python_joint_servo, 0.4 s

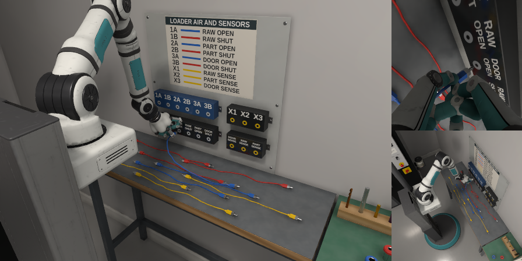R joints -22 51 116 37 -25 59, 611 149 1002, 60 -4 -80, 18 -97 19, 14, tips 0 -9 145, -13 4 120, 15 22 108, -6 7 148, 20 7 92. Torso joints 933. Base. Camera -322 -642 1646, 73 51 -46, 55 -83 -4
arm.servo_j([-0.377, 0.896, 2.017, 0.646, -0.444, 1.025])
arm.gripper.move(0.014)
arm.move_thumb(0.000, -0.009, 0.145)
arm.move_index(-0.013, 0.004, 0.120)
arm.move_middle(0.015, 0.022, 0.108)
arm.move_ring(-0.006, 0.007, 0.148)
arm.move_little(0.020, 0.007, 0.092)
torso.move(0.933)
base.move(0.000, 0.000, 0.000)

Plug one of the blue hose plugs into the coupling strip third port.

arm.servo_j([-0.374, 0.896, 2.017, 0.642, -0.444, 1.027])
arm.gripper.move(0.000)
arm.move_thumb(0.000, -0.001, 0.141)
arm.move_index(-0.014, 0.004, 0.118)
arm.move_middle(0.016, 0.022, 0.108)
arm.move_ring(-0.001, -0.006, 0.140)
arm.move_little(0.020, 0.007, 0.093)
